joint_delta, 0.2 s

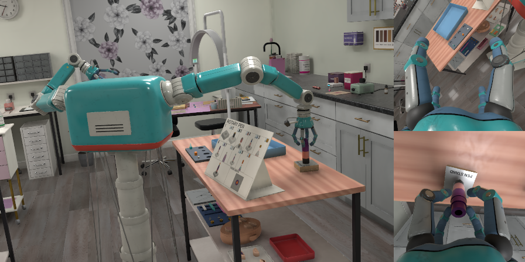R joints 55 106 -111 61 -40 55 141, 202 -795 123, 1 0 -100, 97 -24 1, 42, tips 0 -28 123, 28 0 123, 0 28 123, -28 0 123. L joints 50 63 -5 113 -62 89 -101, 389 222 434, 9 -76 -64, -96 -23 14, 126, tips 0 73 123, 73 0 123, 0 -73 123, -73 0 123. Torso joints 532. Base. Camera -1762 -783 658, 95 24 -22, 22 -97 -9

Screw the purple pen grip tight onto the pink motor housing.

R478501526501491501230501t500500500i500500500m500500500r500500500 B500500500
